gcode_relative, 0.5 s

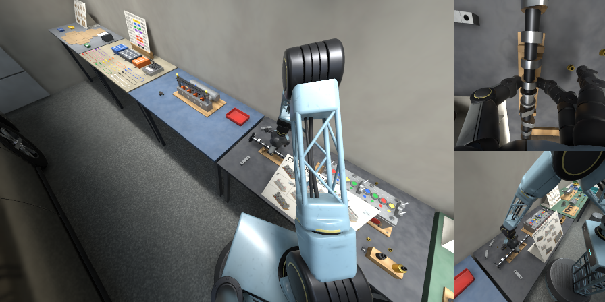R 686 155 71, 0 0 -100, 93 -36 0, 21, tips 0 -25 175, 30 99 175, 0 19 178, -30 94 176. Base. Camera 10 229 938, 54 20 -82, 35 -94 0

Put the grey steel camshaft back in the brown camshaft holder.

G91 G1 X-0.5 Y0.1 Z-17.9 A0.0 B0.0 C0.0 S6.3
